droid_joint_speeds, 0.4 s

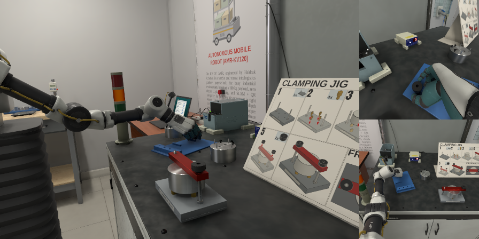R joints 48 -9 44 -39 -51 95, 740 -183 2, 52 25 -82, 43 -90 0, 24, tips 15 20 124, 15 74 126, 6 43 74, -10 41 66, -21 39 60. Torso joints 362. Base. Camera 221 -1089 282, 44 88 -19, 89 -46 -6

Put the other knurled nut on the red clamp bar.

[0.00, 0.00, 0.01, 0.00, 0.00, 0.00, 0.87, 0.000, 0.012, 0.000, 0.000, -0.018, -0.001, 0.000, 0.000, 0.000, 0.000, 0.000, 0.000, 0.000, 0.000, 0.000, 0.000, 0.000, 0.000, 0.000]
